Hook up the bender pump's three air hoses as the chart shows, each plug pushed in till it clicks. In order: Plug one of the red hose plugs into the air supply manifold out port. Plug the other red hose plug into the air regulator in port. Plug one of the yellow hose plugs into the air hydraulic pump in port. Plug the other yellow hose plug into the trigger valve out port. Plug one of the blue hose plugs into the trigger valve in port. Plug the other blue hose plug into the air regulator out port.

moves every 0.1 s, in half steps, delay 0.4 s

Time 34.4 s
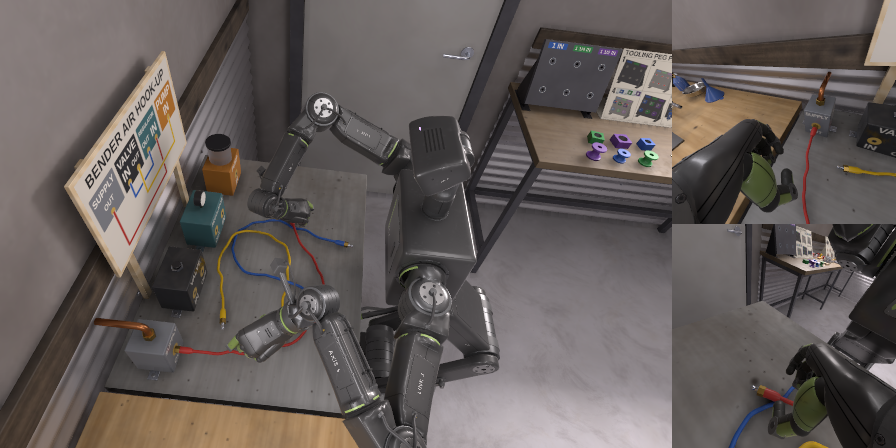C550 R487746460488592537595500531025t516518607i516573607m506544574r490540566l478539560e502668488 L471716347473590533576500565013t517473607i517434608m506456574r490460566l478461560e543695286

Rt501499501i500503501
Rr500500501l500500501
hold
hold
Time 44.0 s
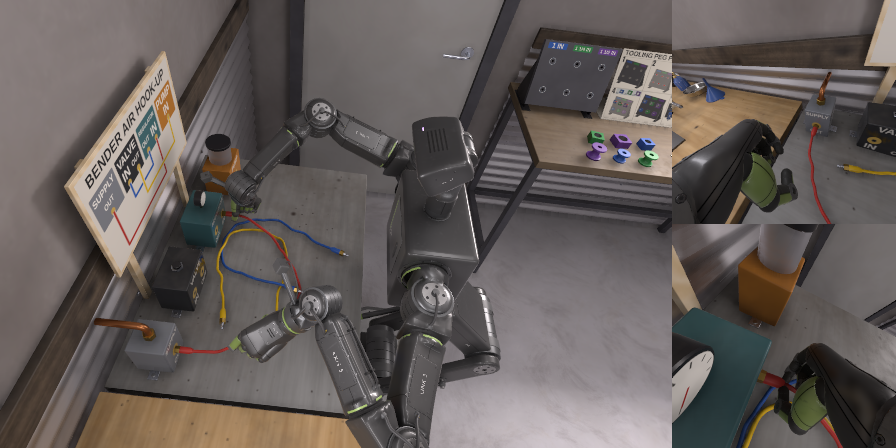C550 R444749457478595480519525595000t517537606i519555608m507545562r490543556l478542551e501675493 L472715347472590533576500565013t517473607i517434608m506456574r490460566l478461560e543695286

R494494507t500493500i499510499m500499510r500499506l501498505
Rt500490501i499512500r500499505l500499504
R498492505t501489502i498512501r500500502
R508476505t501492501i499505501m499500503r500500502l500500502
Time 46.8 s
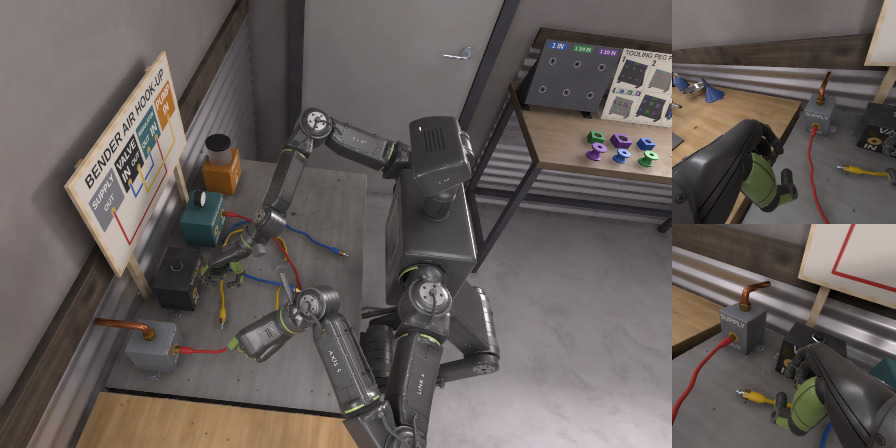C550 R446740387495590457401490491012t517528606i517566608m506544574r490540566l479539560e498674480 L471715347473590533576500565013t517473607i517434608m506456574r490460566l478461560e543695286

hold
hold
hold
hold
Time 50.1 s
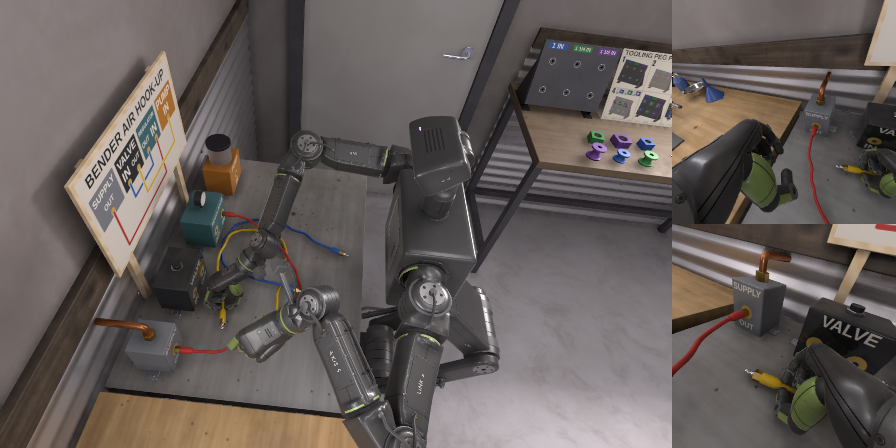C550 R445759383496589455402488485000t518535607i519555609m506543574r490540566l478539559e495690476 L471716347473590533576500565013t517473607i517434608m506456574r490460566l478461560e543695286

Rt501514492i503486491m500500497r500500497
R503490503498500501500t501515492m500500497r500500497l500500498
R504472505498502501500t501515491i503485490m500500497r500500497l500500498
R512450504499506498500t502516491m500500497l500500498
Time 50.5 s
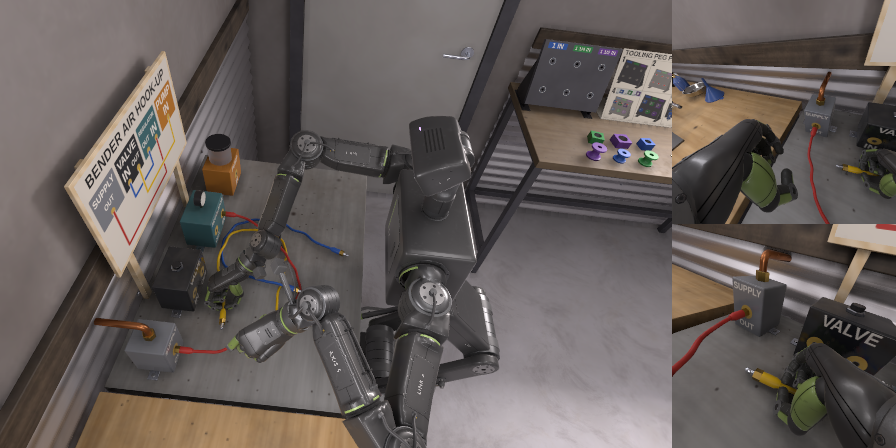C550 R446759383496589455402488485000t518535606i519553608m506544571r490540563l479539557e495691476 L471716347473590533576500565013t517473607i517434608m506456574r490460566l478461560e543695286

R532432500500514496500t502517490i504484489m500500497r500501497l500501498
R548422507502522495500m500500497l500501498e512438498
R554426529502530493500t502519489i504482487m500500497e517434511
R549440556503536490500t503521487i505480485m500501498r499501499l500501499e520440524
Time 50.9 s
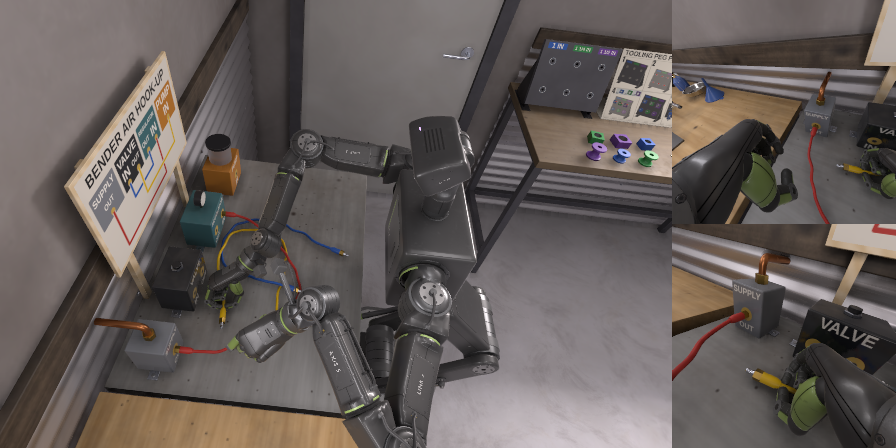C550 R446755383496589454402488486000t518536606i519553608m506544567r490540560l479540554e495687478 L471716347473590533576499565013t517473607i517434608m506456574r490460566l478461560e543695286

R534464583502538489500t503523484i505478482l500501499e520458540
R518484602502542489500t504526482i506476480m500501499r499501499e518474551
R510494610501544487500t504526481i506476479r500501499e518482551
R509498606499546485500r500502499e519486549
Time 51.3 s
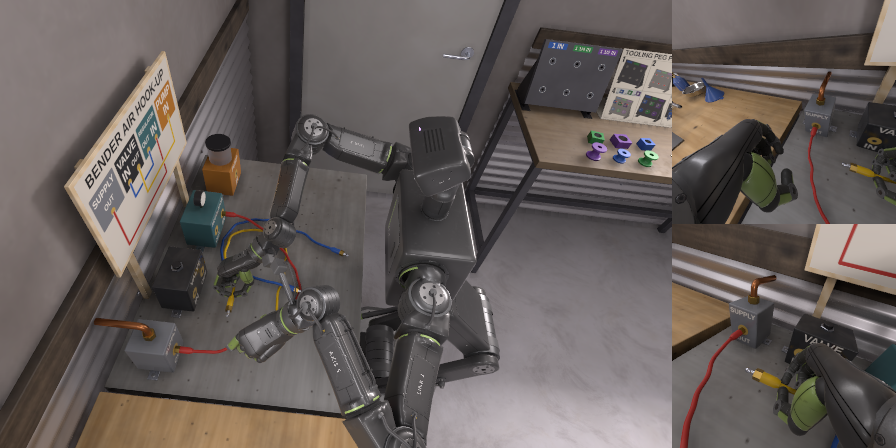C550 R455740387491590457400493505000t518536606i519553608m506544564r490541557l478541552e499673481 L471716347473590533576499565013t517473607i517434608m506456574r490460566l478461560e543695286

R508500604499548485500t504526481
R509500602499548485500i506475479
R508500600497548486500
R507500600496546489500t504526481
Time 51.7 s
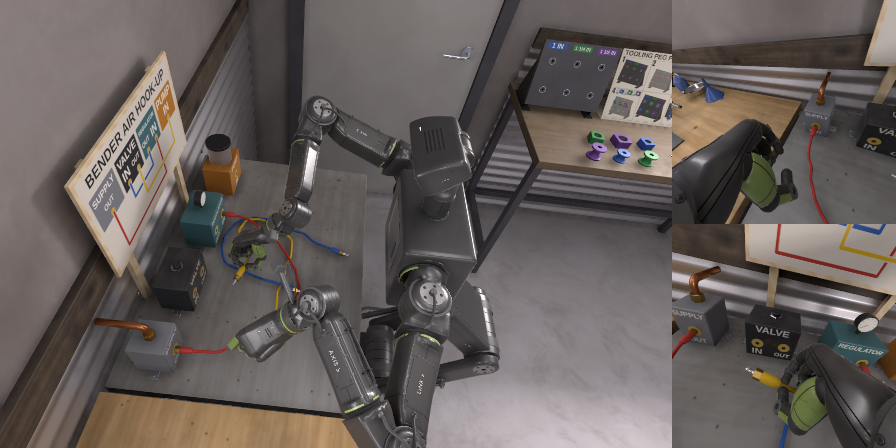C550 R459736406487591461405500532000t518536606i519553608m506545563r490542556l478542551e502669490 L471715347473590533576500565013t517473607i517434608m506456574r490460566l478461560e543695286

R506498598494546490500
R508498598494548490500e527498547
R508500600491548488500e531498548
R509500602492546490500
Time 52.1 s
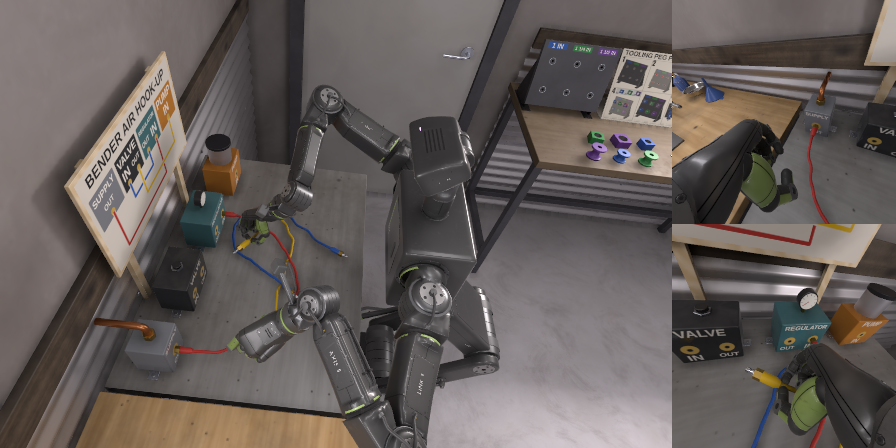C550 R460737431482592465426511567000t518536606i519553609m506545562r490543556l478542551e507668504 L471716347473590533576499565013t517473607i517434608m506456574r490460566l478461560e543695286

R508500604490546491500t503522486i505479484m500501499r500501499
R509500606490546491500t502518489i504482487m500501498r500501498l500501499
R509500606491544493500t501514493i503486491
R509500606490540495500t501514492i503485490m500499500r500500499
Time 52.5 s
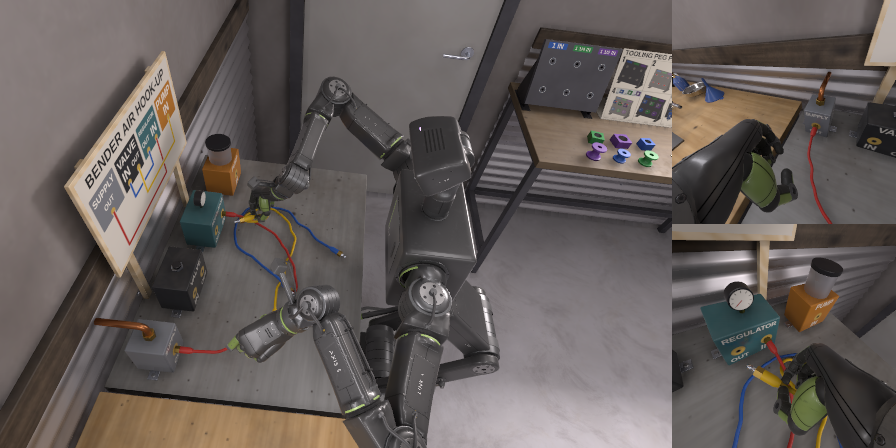C550 R461737453477591467456521587000t518537606i519553608m506545562r490543556l478542551e515669516 L471716347473590533576499565013t517473607i517434608m506456574r490460566l478461560e543695286

R507500607490538497500t502517490i504483488r500500501l500499500e552516551
R505506603492534497500t502520487i504481485m500500501l501499501e546516542
R499516592493528498500t503523485i505479483m500500501e539518534
R495528575496522500500t503525483i505477481e525524525
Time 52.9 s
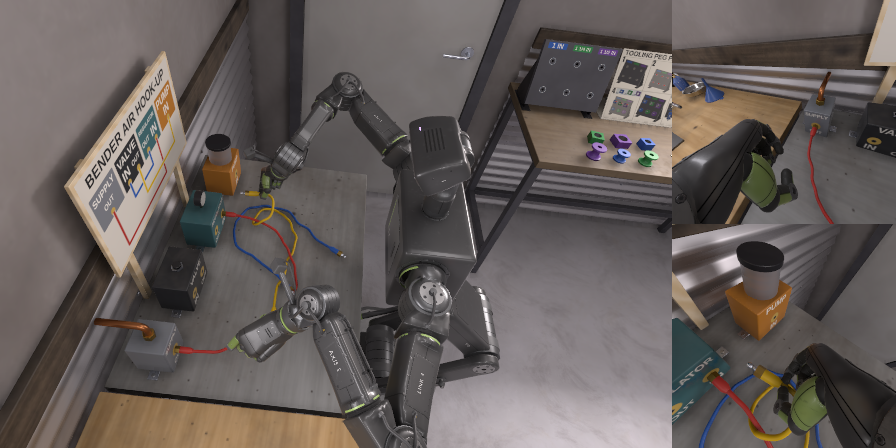C550 R462737476471590469489529595000t518536606i519553609m506546561r490544554l478543550e525673528 L471716347473590533576500565013t517473607i517434608m506456574r490460566l478461560e543695286

R489538549497516499500t504527481i506475478e507524512
R485540527497510499500r500499500e494518502
R485534512e490512497
R491522505
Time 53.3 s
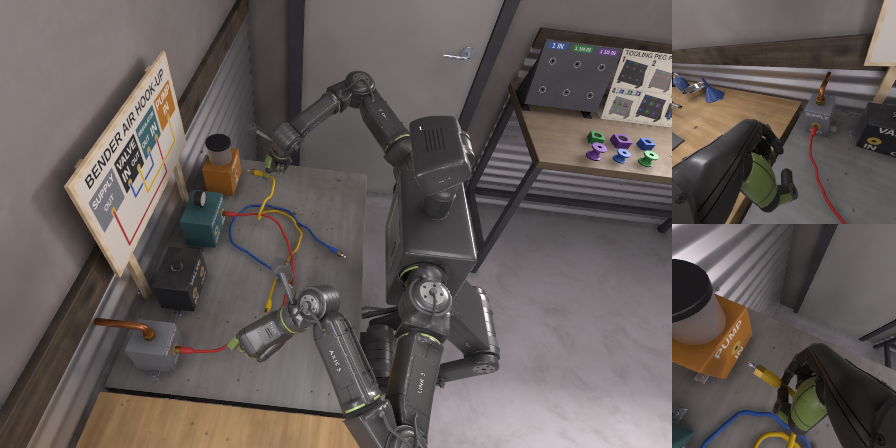C550 R462739495466589470511535593000t518536606i519553609m506545562r490544555l478542550e532676535 L471715347473590533576500565013t517473607i517434608m506456574r490460566l478461560e543695286

R498510501
hold
hold
hold
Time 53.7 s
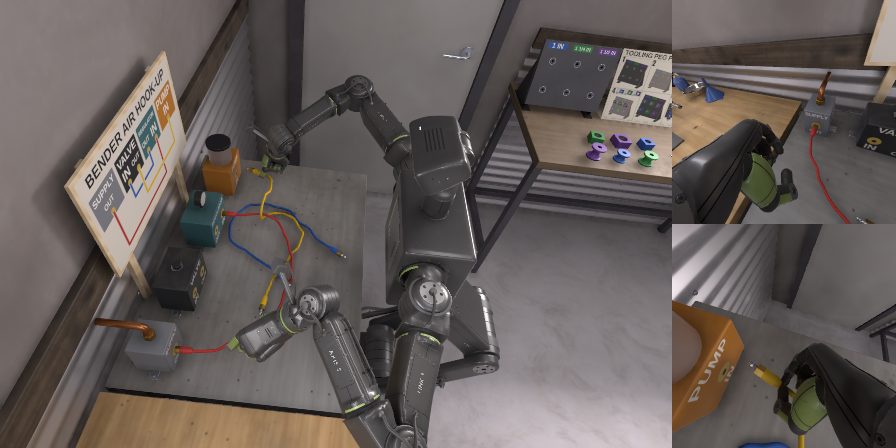C550 R458748502464589472519537591000t518536606i519553609m506545562r490543556l478542551e531681536 L471716347473590533576500565013t517473607i517434608m506456574r490460566l478461560e543695286

hold
R492498490
R483498479
R479496480
R482496488
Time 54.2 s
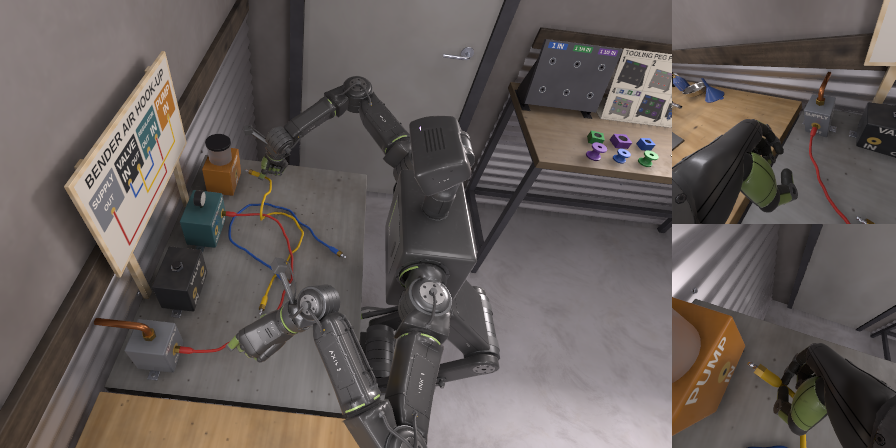C550 R458749502464589472519537591000t518536606i519553609m506545562r490543556l478542551e531681536 L471715347473590533576500565013t517473607i517434608m506456574r490460566l478461560e543695286

R490498495
hold
hold
hold
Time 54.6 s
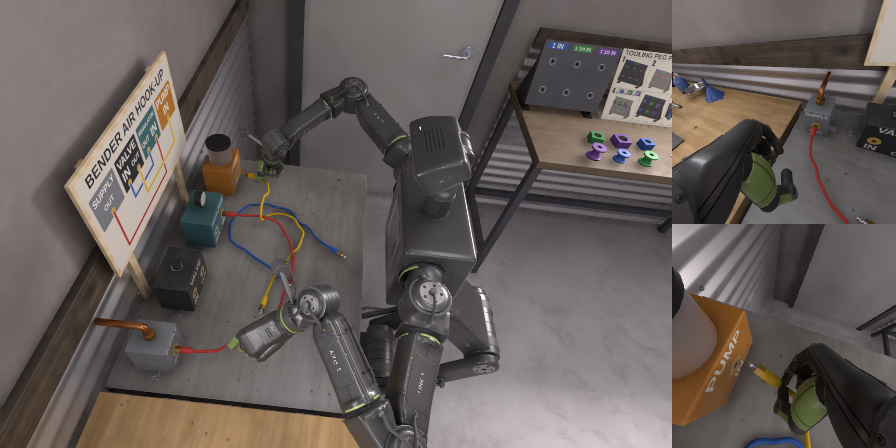C550 R454749499464589472519537591000t518537606i519553609m506545562r490543556l478542551e527680533 L471716347473590533576500565013t517473607i517434608m506456574r490460566l478461560e543695286

hold
R498498501
R493500498
R491500499
R494498500
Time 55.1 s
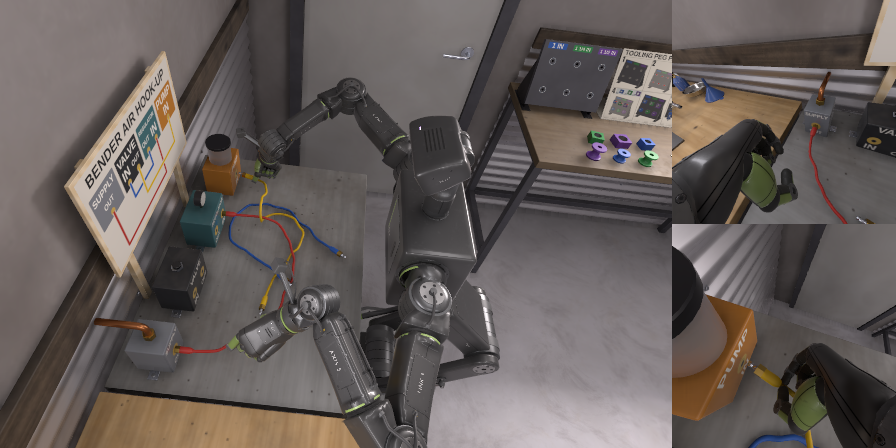C550 R453749498464589472519537591000t518537606i519553609m506545562r490543556l478542551e526680532 L471715347473590533576500565013t517473607i517434608m506456574r490460566l478461560e543695286

R493498503
R491498505
R494496513
R496494519t504524483i506477481
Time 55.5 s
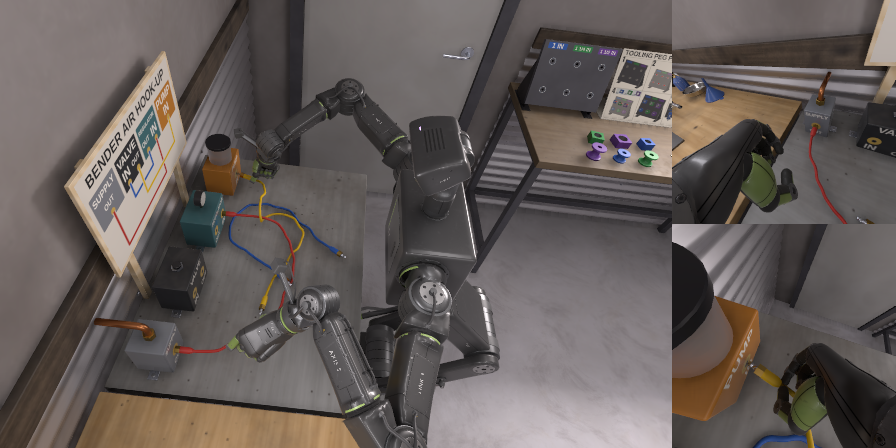C550 R451749498464589472519537591000t518537606i519553609m506545562r490543556l478542551e525680531 L471715347473590533576500565013t517473607i517434608m506456574r490460566l478461560e543695286

R496496523499500503500t504526481i506475478
R495498521
R495498515
hold
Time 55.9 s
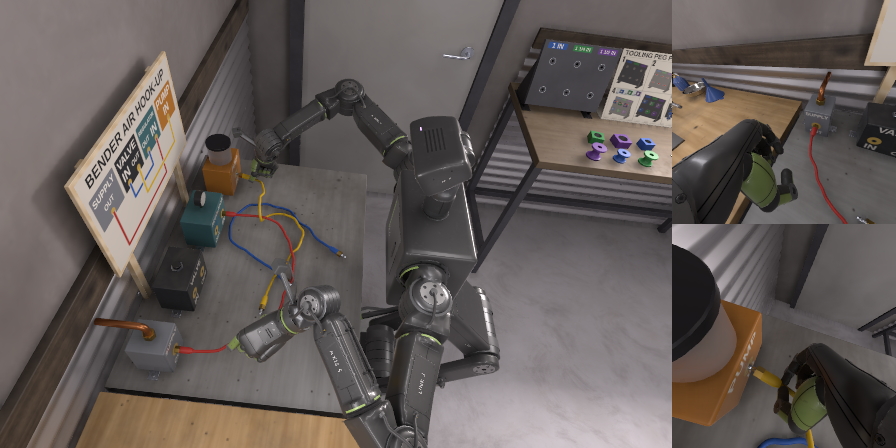C550 R450749499464589472519537591000t518537606i519553609m506545562r490543556l478542551e525681531 L471715347472590533576500565013t517473607i517434608m506456574r490460566l478461560e543695286

hold
hold
R498498507
R491496510499498498500
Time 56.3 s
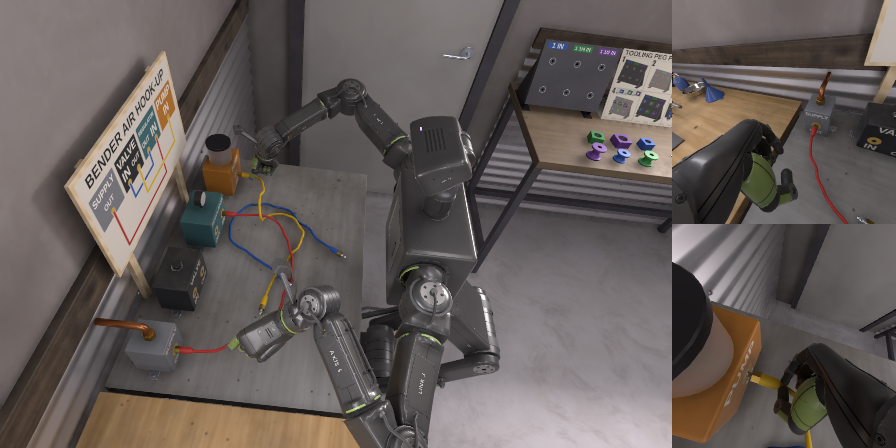C550 R450749501464589471518537591000t518537606i519553609m506545562r490543556l478542551e526681532 L471715347473590533576500565013t517473607i517434608m506456574r490460566l478461560e543695286

R485496510501496497500
R483496511501496497500
R478496511
R478496509498500501500
R478500509
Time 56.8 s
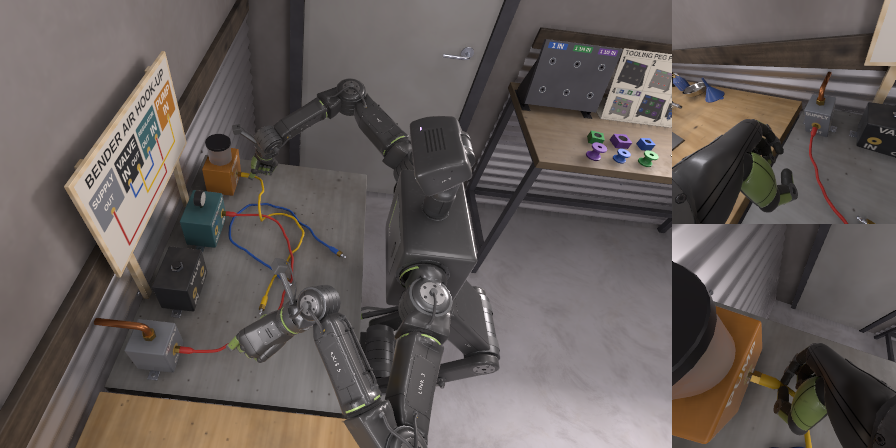C550 R449749502465589470517537591000t518537606i519553609m506545562r490543556l478542551e525681531 L471715347473590533576500565013t517473607i517434608m506456574r490460566l478461560e543695286

R478498509
R474498510
R472498511
R470498512
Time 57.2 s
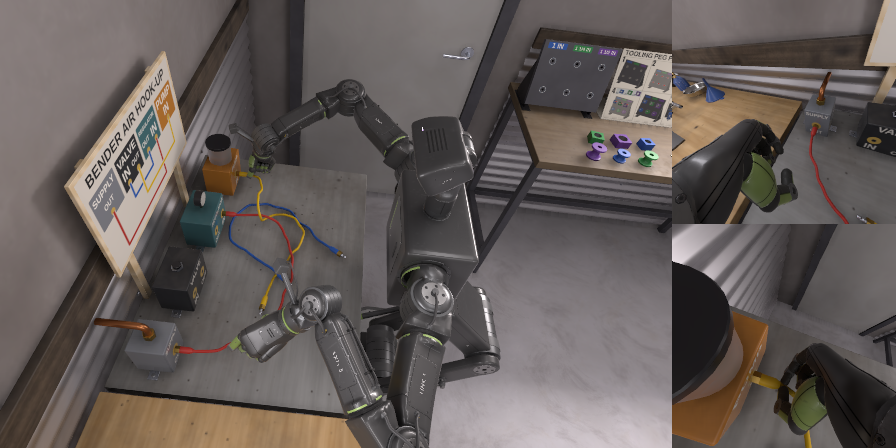C550 R448748502467590470516537592000t518537606i519553609m506545562r490543556l478542551e524681531 L472715347472590533576500565013t517473607i517434608m506456574r490460566l478461560e543695286

hold
hold
R476498511t504523484i506478481m500500501r500500501l500500501
R485498510t502511493i502492492m500498503r500498503l500500503
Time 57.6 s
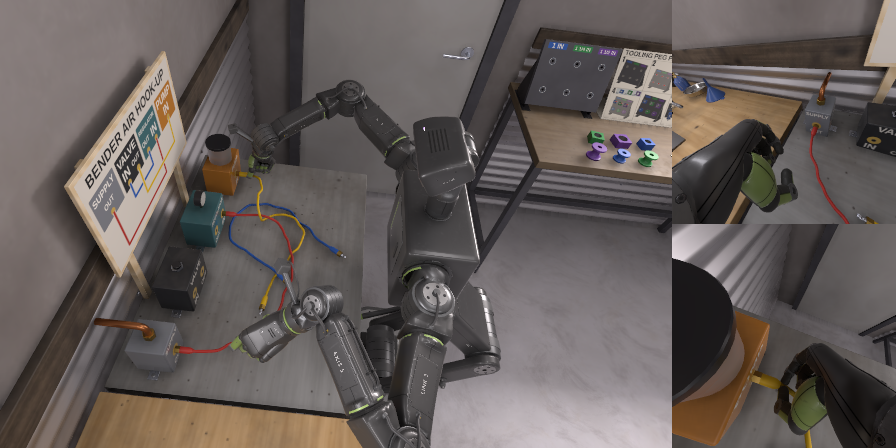C550 R448748502468590470515537592000t517537606i519553609m506545562r490543556l478542551e523681530 L472715347472590533576500565013t517473607i517434608m506456574r490460566l478461560e543695286

R488498509t500493499i499511498m500497507r500497506l501498506
R492498507t499488499i498518499m500499510r500498508l501498505
R497496508t501485502i497519500m500500509r500499507l500499503
R504492505t503486503i498511501l500500502
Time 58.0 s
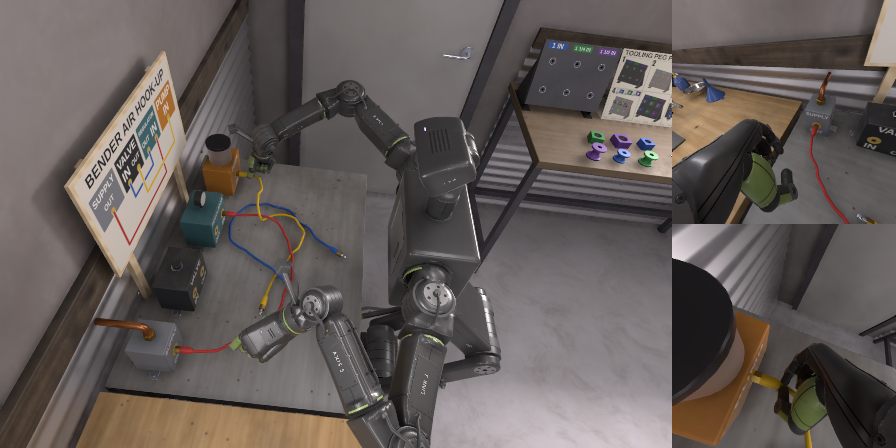C550 R448748502467589470515537592000t517537606i519553609m506545563r490543556l478542551e524682531 L472715347472590533576500565013t517473607i517434608m506456574r490460566l478461560e542695286

R512476504t501495501i500503500m500501502l500500502
R520454507500496500500t500500499i500499500
R539436500503488501500
R554432484505480502500l500499501
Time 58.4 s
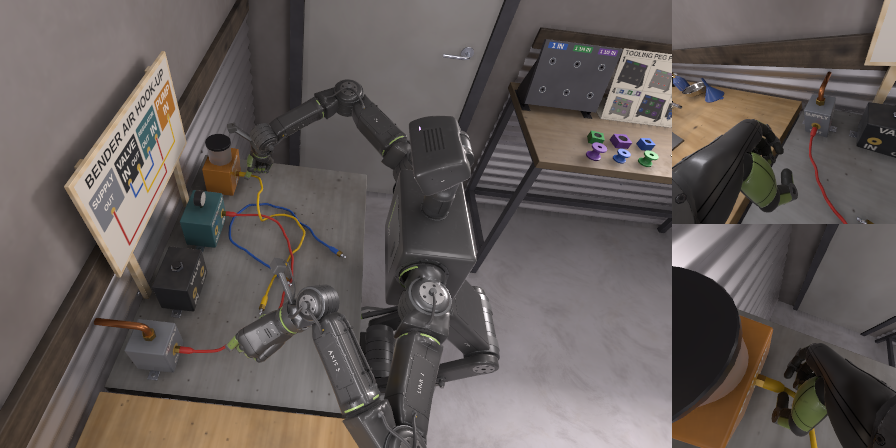C550 R446749503466589470516537592017t516524606i517571607m506543573r490540565l478540556e524681531 L470716347473590533576499565013t517473607i517434608m506456574r490460566l478461560e543695286

R553446449507474502500t500501500
R544464419510468503500e501474491
R531482398510464505500e481472477
R523492393508460505500l501500501e471476470
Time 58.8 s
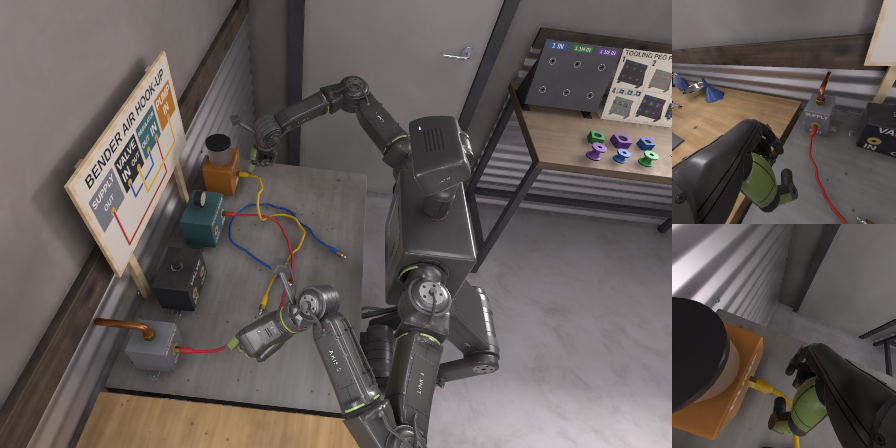C550 R452738503468589469510536593020t517522606i517571607m506544574r490540566l478540558e532677535 L471715347473590533576500565013t517473607i517434608m506456574r490460566l478461560e543695286

R518496390508458505500
R516500391509456507500
R514502392507454508500
R515502394508452510500
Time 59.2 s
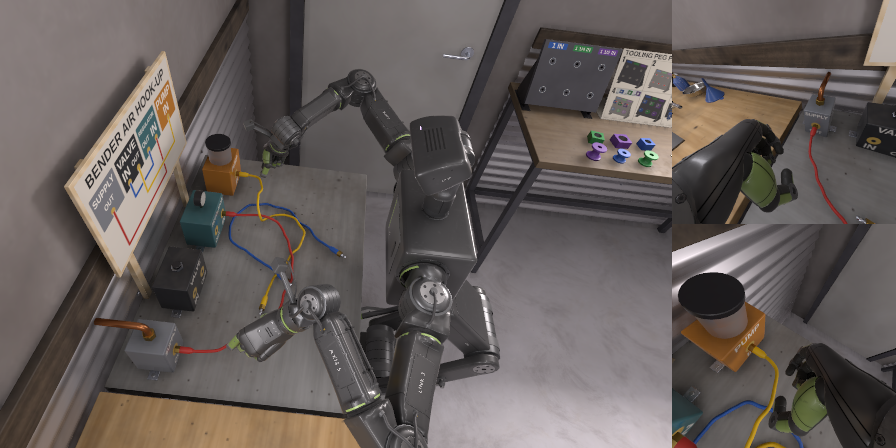C550 R461732488472591468489530595020t517523606i517571607m506544574r490540566l478539559e531673533 L471715347473590533576500565013t517473607i517434608m506456574r490460566l478461560e543695286

R517502393506450510500e462486451
R516500391504450511500e465484447
R515500394504452511500
R515502394502454512500
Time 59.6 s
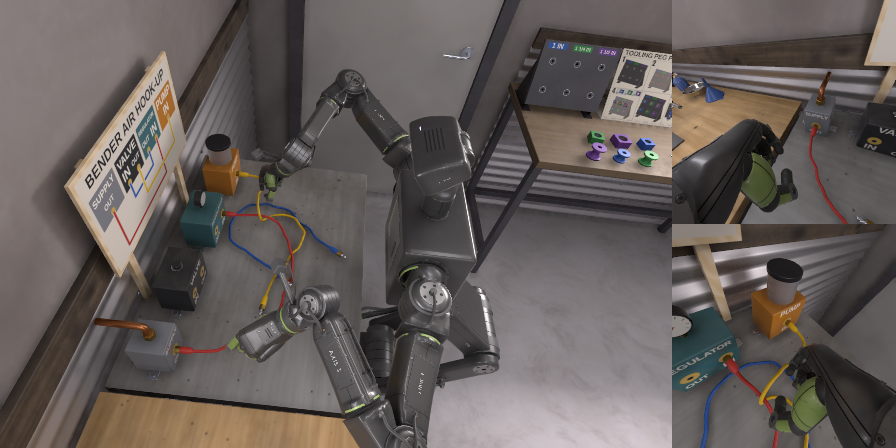C550 R465732461479592466452521585019t517523606i517571607m506544574r490540566l479539560e519669521 L471716347473590533576500565013t517473607i517434608m506456574r490460566l478461560e543695286

R517502393501456513500
R517502395501458513500
R515506395500460511500
R514514398499462509500e470508432
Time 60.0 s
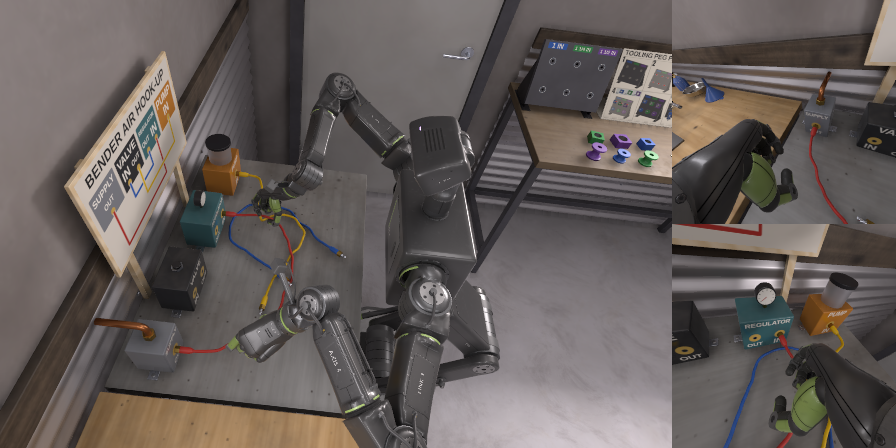C550 R468733436485592463423512562019t517523606i517571607m506544574r490540566l479539560e511667509 L471716347473590533576500565013t517473607i517434608m506456574r490460566l478461560e543695286

R512530410499468509500
R510544425498476507500
R507552450498484505500
R505554474497490503500
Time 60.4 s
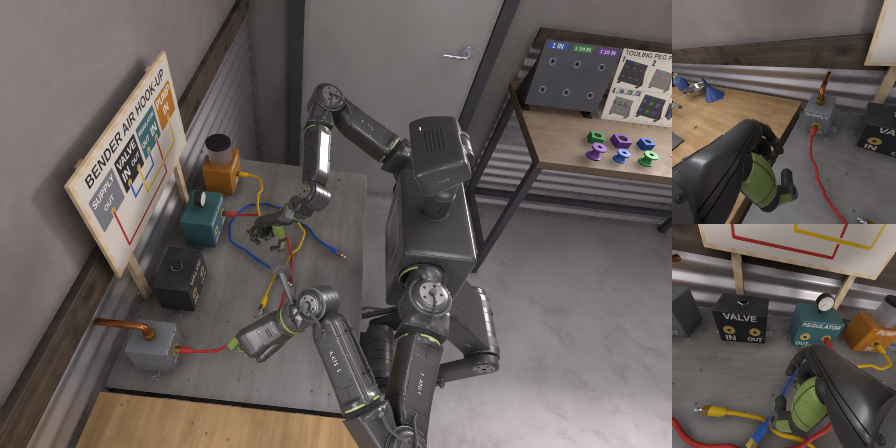C550 R472734412490591460406505534019t517523606i517571607m506544574r490540566l479539560e504668494 L471716347473590533576500565013t517473607i517434608m506456574r490460566l478461560e543695286

R503548492
R503536501
R501518504
R501504502
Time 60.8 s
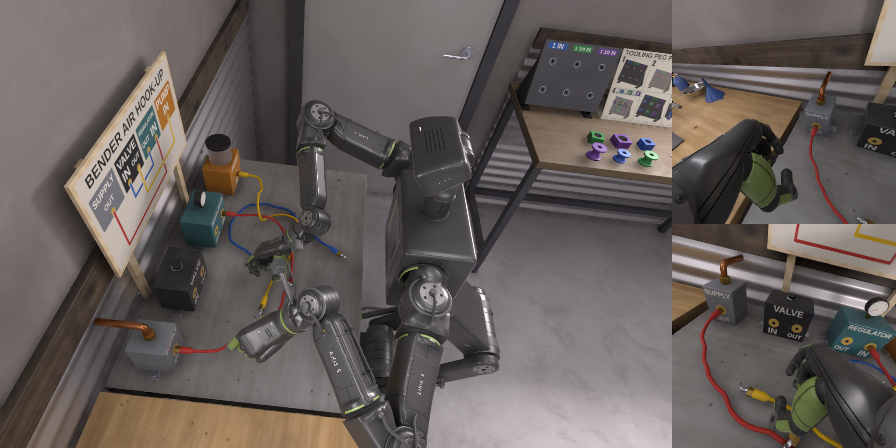C550 R474743398493591458402501519019t517523606i517571607m506544574r490540566l479539560e499673486 L471716347473590533576499565013t517473607i517434608m506456574r490460566l478461560e543695286

hold
hold
hold
R500508500501498502500t500505500i500495500
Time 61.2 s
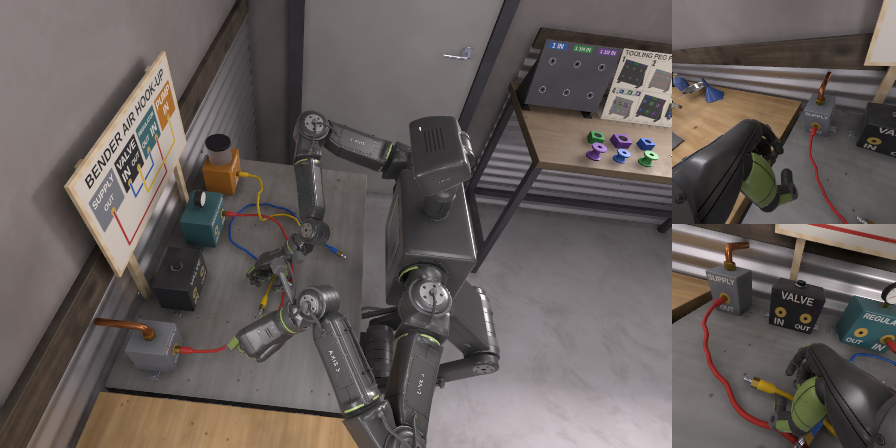C550 R474751396493590457401501517019t517523606i517571607m506544574r490540566l479539560e497680484 L471716347473590533576500565013t517473607i517434608m506456574r490460566l478461560e543695286

R499520496
R498524494502496499500
R499522496502496499500i500496500
R500522500
R500520500t500497500i500499500
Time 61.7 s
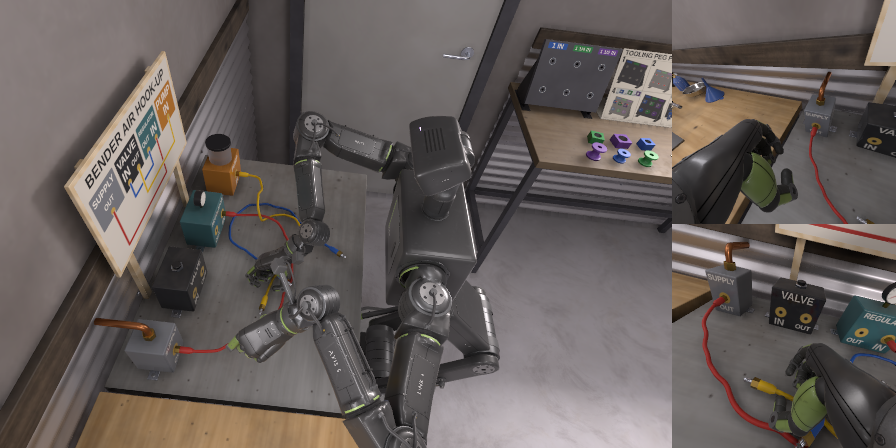C550 R474753396493590457401500516016t517525606i517569607m506544574r490540566l479539560e497681483 L471715347473590533576500565013t517473607i517434608m506456574r490460566l478461560e543695286

R503514501t501503498i501495498m500500499r500500499l500500499
R503510501t501502500i500499500m500500501r500500501l500500499
R503510501t501505499i501495498m500500499r500500499
R503506501501500502500t500509497i501491496m500500497r500500497l500500497
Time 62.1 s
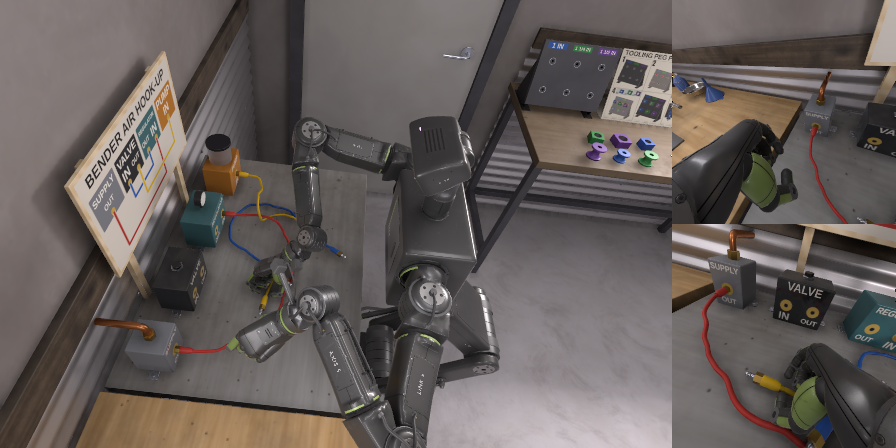C550 R473758395494591458401500514011t517528606i518565608m506544574r490540566l479539560e496684482 L471716347473590533576499565013t517473607i517434608m506456574r490460566l478461560e543695286

Rt499500501i499503501m499500500r499500500l500500501
Rt499498502i499505502m500500502r500500501l500500501
Rt499495504m500500502
Rt499501503i500498502m500500501
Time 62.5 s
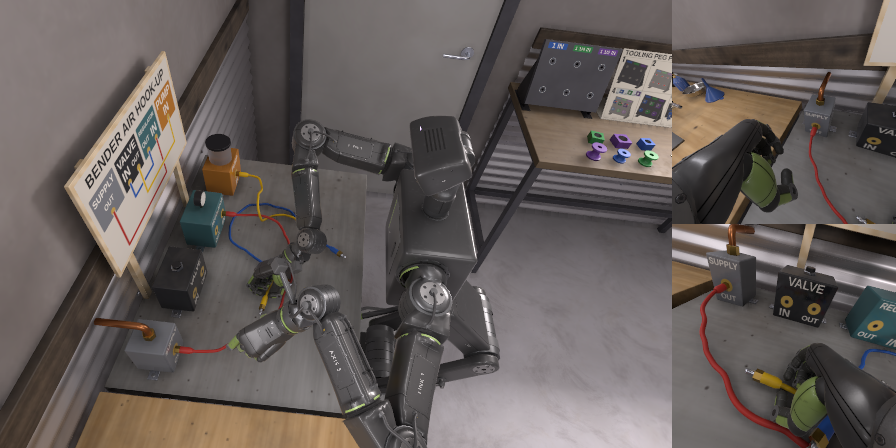C550 R473760395494590458401500514008t518530605i518562607m507544574r490540566l479539559e496685482 L471715347473590533576500565013t517473607i517434608m506456574r490460566l478461560e543695286

R502502499i500497502
R502502499
R502502499t499503501i500496501
Ri501495500
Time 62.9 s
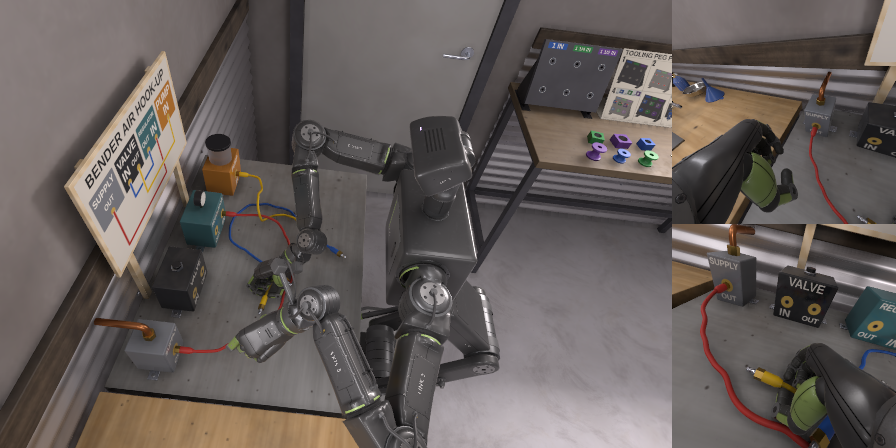C550 R473760395494590458401500514005t518533604i518562606m506544574r490540566l479539559e496686482 L471716347473590533576500565013t517473607i517434608m506456574r490460566l478461560e543695286

Ri501495500
Rt500503500i500500499
hold
Rt500503500i500500499
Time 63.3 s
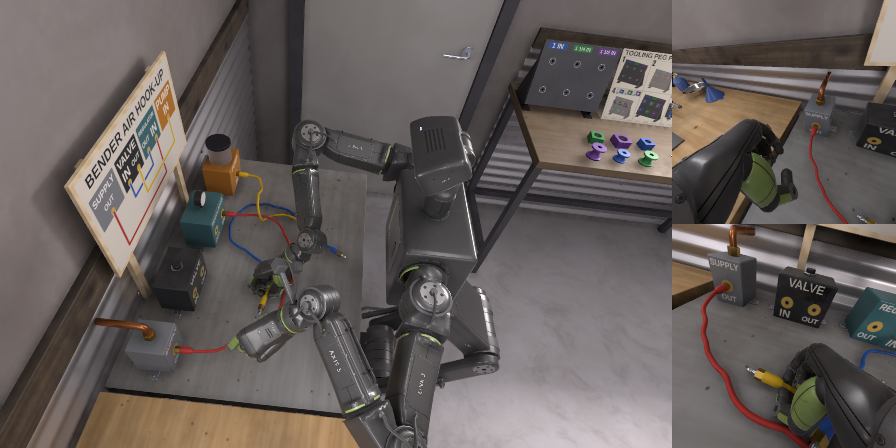C550 R473759395494591458401500514001t518535606i518558608m506543574r490540566l479539559e496685481 L471715347473590533576500565013t517473607i517434608m506456574r490460566l478461560e543695286

hold
Rt500503500i500500501
hold
hold
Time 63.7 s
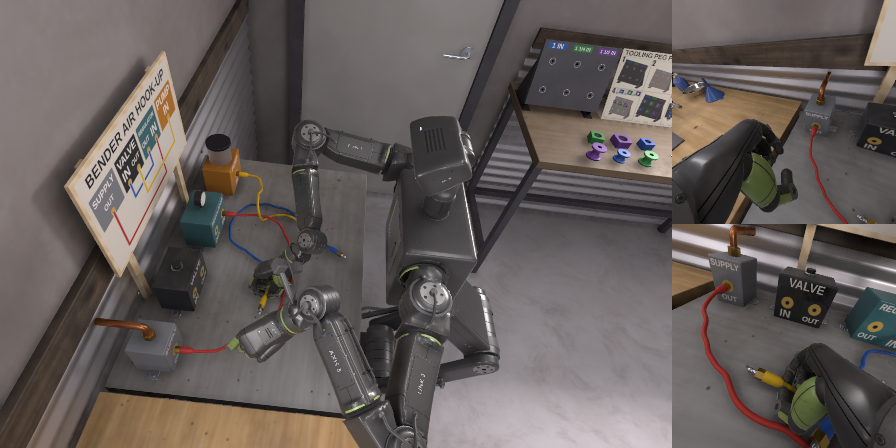C550 R473760394494591458401500514000t518536606i519558608m506543574r490540566l479539559e496685481 L471715347473590533576500565013t517473607i517434608m506456574r490460566l478461560e543695286

R499484503499504498500t500498500i500499499
R499466503499508496500t501508495i502490494m500500498r500500499l500500499e505472496
R499456503500522494500t503518488i504481487m500500497r500500497l501500497
R499454503500536489500t502517490i503484490m500500497
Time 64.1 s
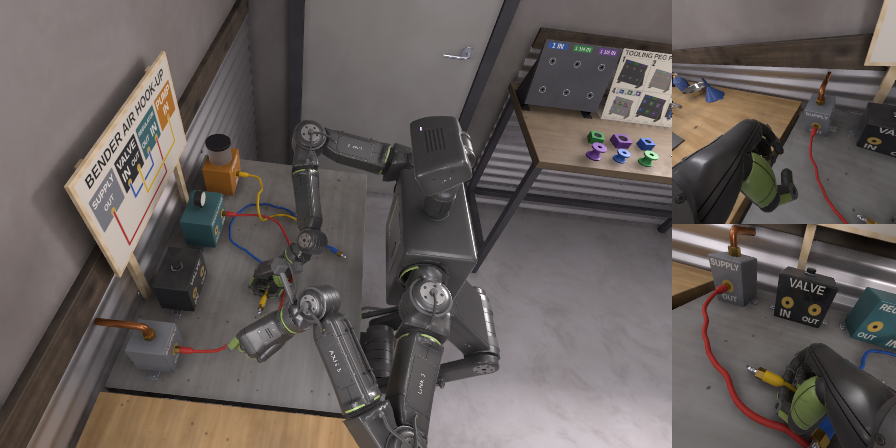C550 R473760394494591458401500514000t518537606i519558608m506544574r490540566l479539559e496685481 L471715347473590533576500565013t517473607i517434608m506456574r490460566l478461560e543695286

R497456503501544485500t501513493i502488493m500500497r500500497
R496462506498546484500t502515492i503486492m500500497r500500497l501500498
R492468507496548484500t502517490i503484490m500500497l500500498
R488472509496548484500t503520487i504481487m500500497r500500497l500500498
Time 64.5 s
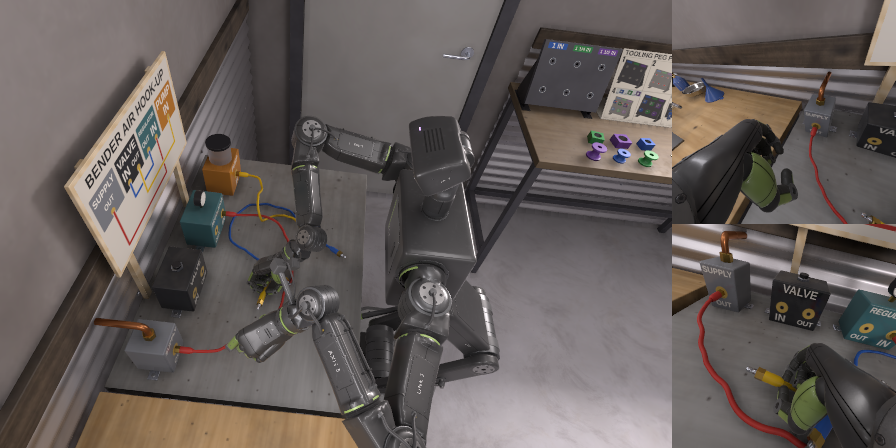C550 R473754395493591458403503523000t518538605i519556607m506544573r490540565l479539558e496681480 L471716347473590533576499565013t517473607i517434608m506456574r490460566l478461560e543695286

R485478510494548485500t504522485i505479485m500500497r500500497l500500498
R481482512492546486500t504524483i505477483m500500497l500501498
R479488512491546487500m500500497r500501498l500501498
R477492513489548487500m500500497l500501498
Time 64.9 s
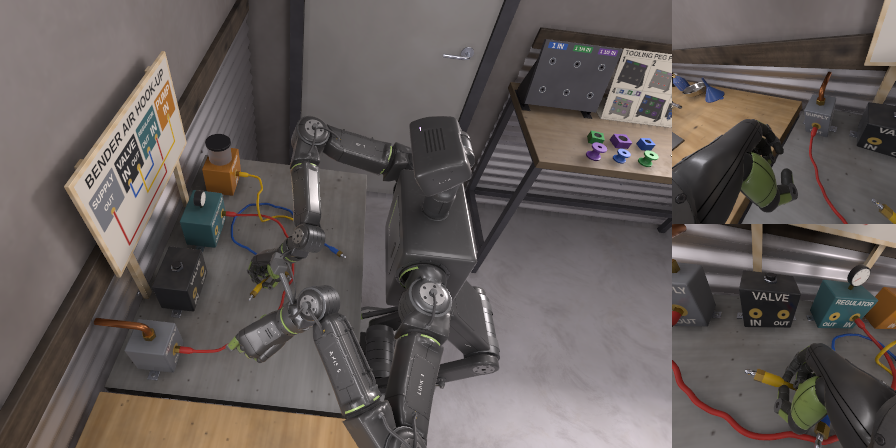C550 R471746396489591461418514555000t518538605i519556607m506544569r491540561l479539555e497677474 L471716347473590533576500565013t517473607i517434608m506456574r490460566l478461560e543695286

R477498513489548487500t504524482m500501498r499501498
R477500513487546490500r499501499l500501499
R475502514486546492500m500501499e494530496
R475506514486548492500r500502499l500501499e493542498
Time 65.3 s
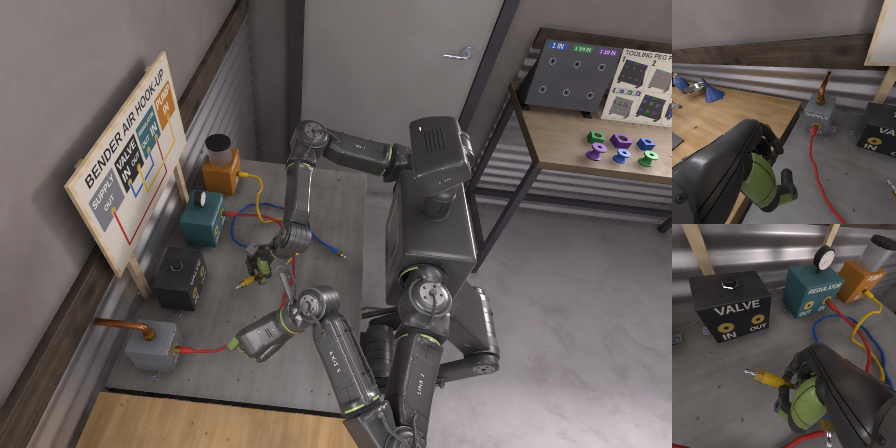C550 R466743398485591460445526579000t518538605i519556607m506544565r491540558l479540553e497678471 L471716347473590533576500565013t517473607i517434608m506456574r490460566l478461560e543695286

R475510514484546493500e494534496
R476512511486540497500
R479516508489534498500t504524482
R484516504491528499500
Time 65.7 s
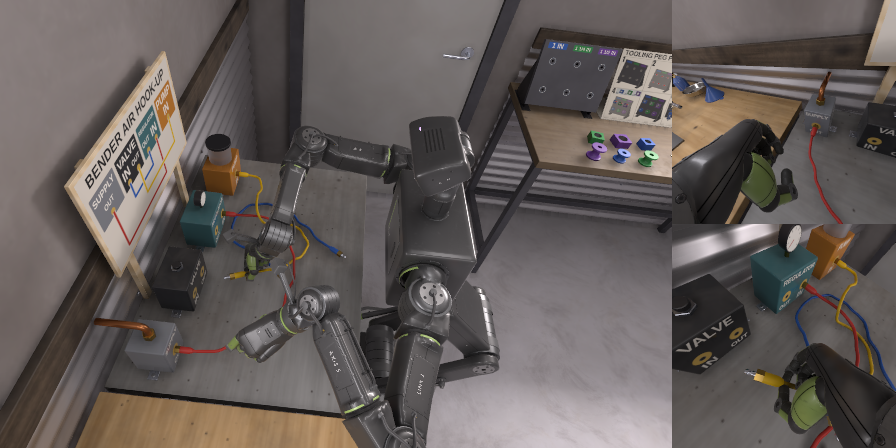C550 R459743400477588458483539591000t518538605i519556607m506545563r490541557l478541551e495685469 L471716347473590533576500565013t517473607i517434608m506456574r490460566l478461560e543695286

R486516503493518498500
R489514504496510500500
R495508504
hold
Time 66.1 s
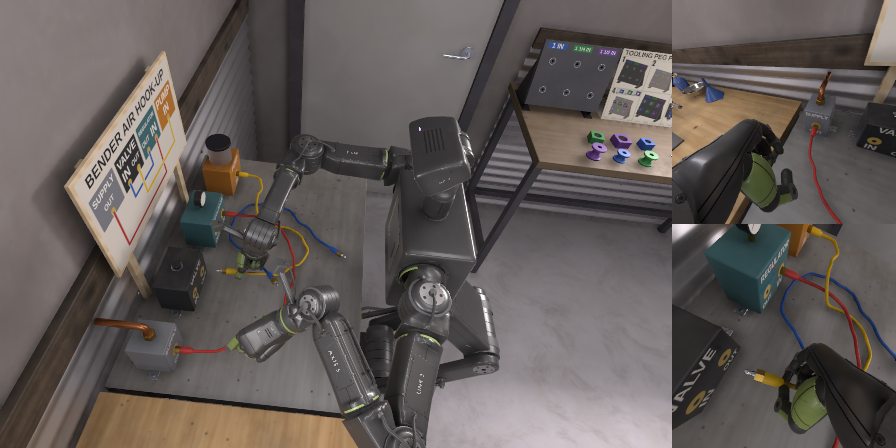C550 R454747402467585458511547587000t518538605i519556607m506545563r490543556l478542551e495690468 L471716347473590533576500565013t517473607i517434608m506456574r490460566l478461560e543695286

hold
hold
hold
R489500500
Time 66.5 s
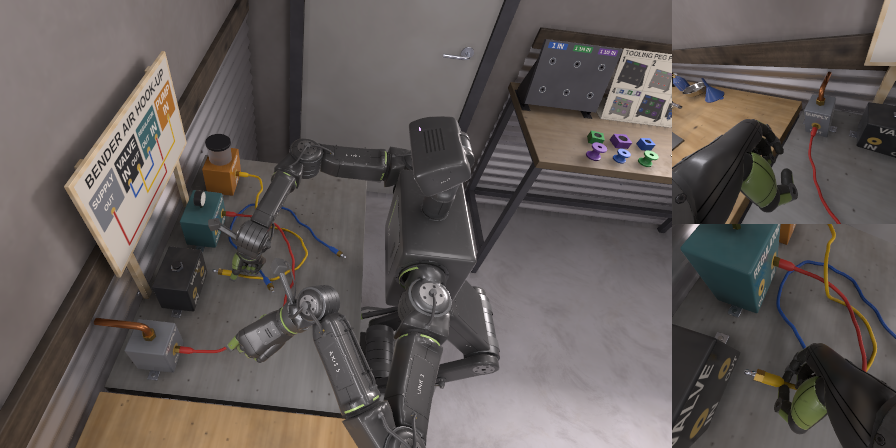C550 R451749402465584459518549585000t518538605i519556607m506545563r490543556l478542551e494691468 L471716347473590533576500565013t517473607i517434608m506456574r490460566l478461560e543695286

R476502499
R476500499
R483498500
R492498501498502501500
hold
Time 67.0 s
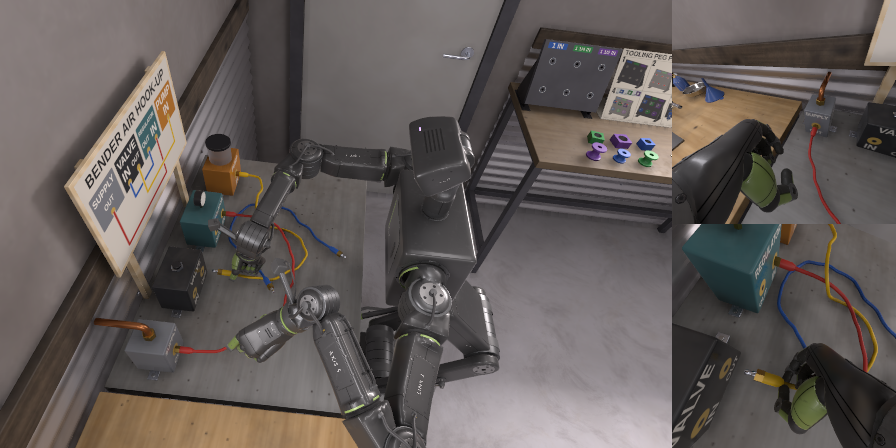C550 R450750402465584459517549585000t518538605i519556607m506545563r490543556l478542551e494691468 L471715347473590533576500565013t517473607i517434608m506456574r490460566l478461560e543695286

hold
hold
hold
R494496502
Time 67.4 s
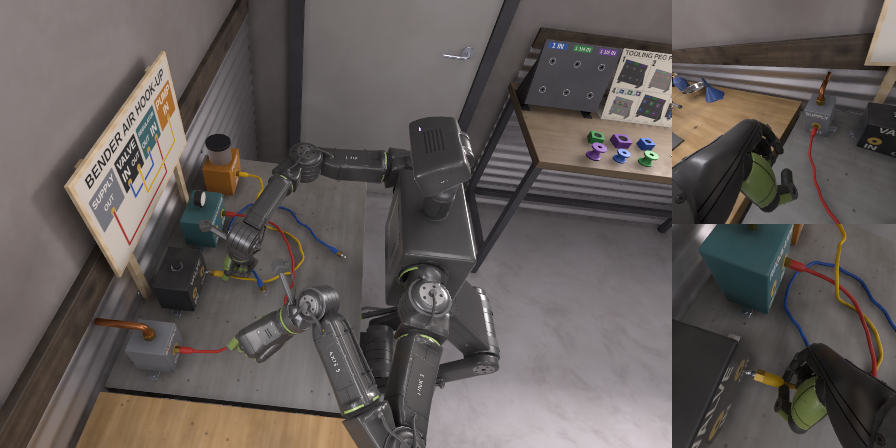C550 R446750402465584458518550585000t518538605i519556607m506545563r490543556l478542551e495692465 L471716347473590533576499565013t517473607i517434608m506456574r490460566l478461560e543695286

R488496502
R488496502
R488496502
R491494504
R493492505
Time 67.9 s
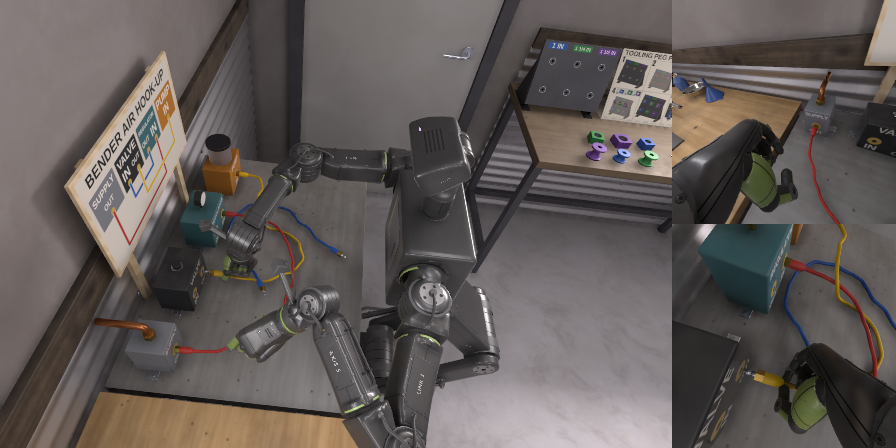C550 R445750402464584458518550585000t518538605i519556607m506545563r490543556l478542551e495692464 L471716347473590533576500565013t517473607i517434608m506456574r490460566l478461560e543695286

R493494505
hold
R493496505
hold
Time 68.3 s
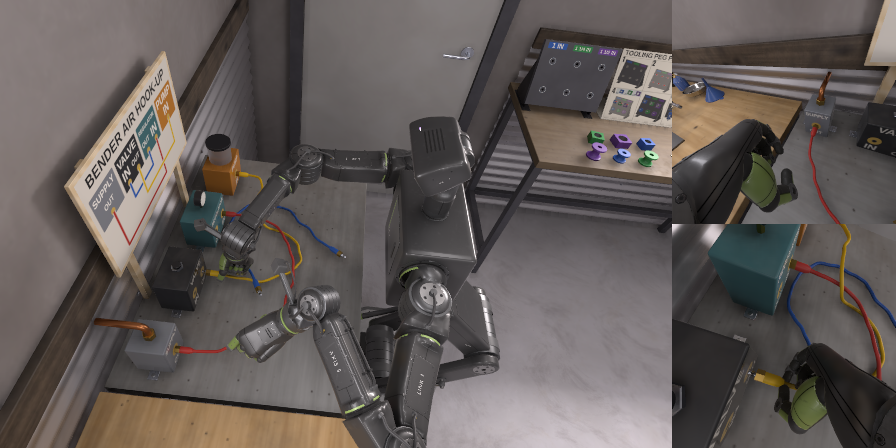C550 R443750401465584458518550585000t518539605i519556607m506545563r490543556l478542551e495692463 L471715347473590533576500565013t517473607i517434608m506456574r490460566l478461560e543695286

hold
R488494507499500498500
R479494508500498496500
R477494507
R479494506499500498500
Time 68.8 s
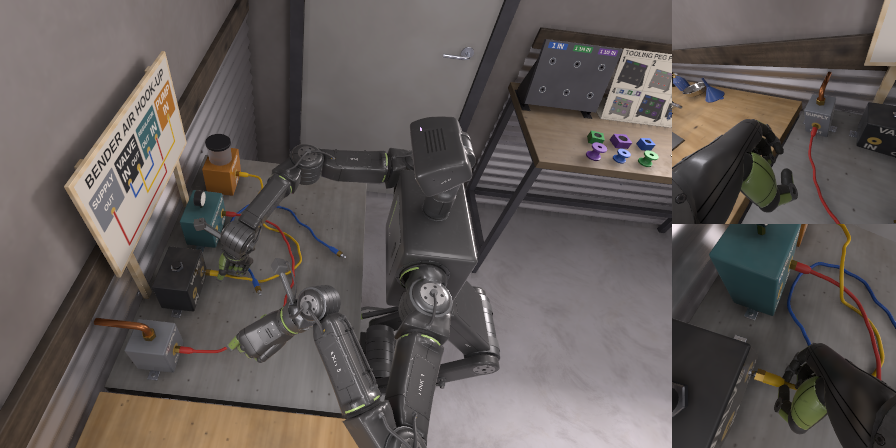C550 R443749401465584458518550585000t518539605i519556607m506545563r490543556l478542551e495692463 L471715347473590533576500565013t517473607i517434608m506456574r490460566l478461560e543695286

R478496509
R474498510
R470498512
R470498512
